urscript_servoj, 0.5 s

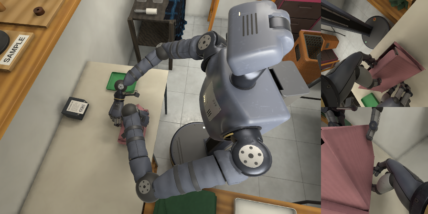R joints 41 39 -61 76 -73 41 113, 559 -120 58, 10 29 -95, 32 90 31, 30, tips 15 24 125, 24 69 125, 6 69 126, -10 40 66, -21 39 60. L joints 74 11 -92 92 83 -77 -124, 451 -76 143, 43 -39 -81, 81 -22 54, 43, tips 15 -19 125, 24 -78 126, 6 -75 125, -10 -40 66, -21 -40 60. Torso joints 764. Base. Camera 323 280 1031, -1 -43 -90, -99 12 -4
servoj([0.7241, 0.6781, -1.0579, 1.3325, -1.2825, 0.7223, 1.9717]) # right
rq_move(175) # right
set_thumb([0.015, 0.024, 0.125]) # right
set_index([0.024, 0.069, 0.125]) # right
set_middle([0.006, 0.069, 0.126]) # right
set_ring([-0.010, 0.040, 0.066]) # right
set_little([-0.021, 0.039, 0.060]) # right
servoj([1.2842, 0.1875, -1.6063, 1.6045, 1.4569, -1.3367, -2.1571]) # left
rq_move(141) # left
set_thumb([0.015, -0.019, 0.125]) # left
set_index([0.024, -0.078, 0.126]) # left
set_middle([0.006, -0.075, 0.125]) # left
set_ring([-0.010, -0.040, 0.066]) # left
set_little([-0.021, -0.040, 0.060]) # left
set_torso([0.764])
set_base([0.000, 0.000, 0.0000])

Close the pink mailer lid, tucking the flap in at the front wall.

servoj([0.7227, 0.6793, -1.0578, 1.3348, -1.2818, 0.7227, 1.9701]) # right
rq_move(174) # right
set_index([0.024, 0.070, 0.125]) # right
set_ring([-0.010, 0.040, 0.065]) # right
set_little([-0.021, 0.039, 0.059]) # right
servoj([1.2827, 0.1877, -1.6080, 1.6036, 1.4498, -1.3324, -2.1582]) # left
rq_move(147) # left
set_thumb([0.015, -0.018, 0.124]) # left
set_index([0.024, -0.074, 0.125]) # left
set_ring([-0.010, -0.040, 0.065]) # left
set_base([0.000, 0.000, -0.0001])
